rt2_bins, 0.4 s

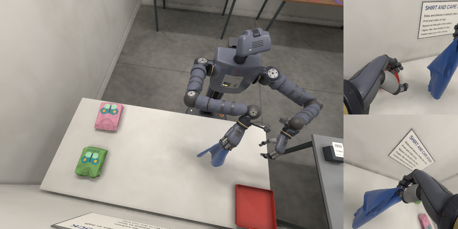R 596 -41 462, 20 -21 -96, 88 -39 27, 0, tips 16 44 122, 21 58 124, 4 59 125, -13 55 122, -27 57 110. L 562 186 387, 16 -58 -80, -98 -4 -17, 43, tips 15 -18 124, 21 -76 125, 4 -76 125, -13 -77 122, -28 -78 109. Base. Camera 843 -304 1298, -41 -7 -91, -17 99 1

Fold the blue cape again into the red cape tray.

0 126 115 127 134 130 100 255 128 129 128 128 128 128 128 128 128 128 128 128 128 128 128 122 108 123 109 130 153 131 128 128 128 128 127 128 128 127 128 128 127 128 128 126 128 128 128 128
